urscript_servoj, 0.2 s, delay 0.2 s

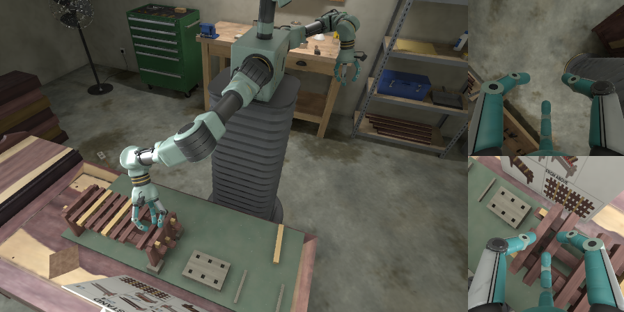R joints 150 92 62 94 -33 -102 13, -137 -673 181, 38 -39 -84, -93 -16 -34, 38, tips 0 -27 146, 24 14 146, -22 13 146. L joints 101 59 -81 137 -123 113 -57, 386 239 424, 26 -5 -97, -14 -99 2, 59, tips 0 37 146, 33 -19 147, -33 -19 147. Torso joints 484. Base. Camera 293 -1054 969, -25 70 -67, 93 36 3
servoj([2.6225, 1.6121, 1.0860, 1.6386, -0.5835, -1.7884, 0.2292]) # right
rq_move(187) # right
set_thumb([0.000, -0.027, 0.146]) # right
set_index([0.024, 0.014, 0.146]) # right
set_middle([-0.022, 0.013, 0.146]) # right
servoj([1.7646, 1.0372, -1.4126, 2.3987, -2.1539, 1.9703, -0.9868]) # left
rq_move(149) # left
set_thumb([0.000, 0.037, 0.146]) # left
set_index([0.033, -0.019, 0.147]) # left
set_middle([-0.033, -0.019, 0.147]) # left
set_torso([0.484])
set_base([0.000, 0.000, 0.0000])

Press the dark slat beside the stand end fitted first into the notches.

servoj([2.5701, 1.5932, 1.0441, 1.5139, -0.7957, -1.7812, 0.4786]) # right
rq_move(208) # right
set_thumb([0.000, -0.025, 0.146]) # right
set_index([0.021, 0.012, 0.146]) # right
set_middle([-0.019, 0.012, 0.146]) # right
servoj([1.7652, 1.0374, -1.4122, 2.3998, -2.1537, 1.9709, -0.9861]) # left
rq_move(148) # left
set_thumb([0.000, 0.038, 0.146]) # left
set_base([0.000, 0.000, -0.0001])
